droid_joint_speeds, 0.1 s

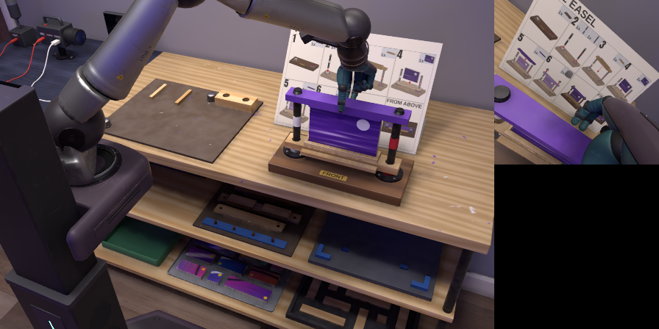R joints 54 44 6 70 24 49 -62, 503 -420 217, -14 1 -99, 99 -2 -14, 55, tips 15 12 124, 24 82 125, 7 81 125, -10 40 66, -22 39 60. Torso joints 757. Base. Camera -499 -653 847, 69 35 -63, 42 -91 -4

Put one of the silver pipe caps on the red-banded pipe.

[-0.01, -0.07, -0.02, -0.10, -0.03, 0.16, 0.08, 0.43, 0.000, 0.000, 0.000, 0.000, 0.000, 0.000, 0.000, 0.000, 0.000, 0.000, 0.000, 0.000, 0.000, 0.000, 0.000, 0.000, 0.000, 0.000, 0.00]
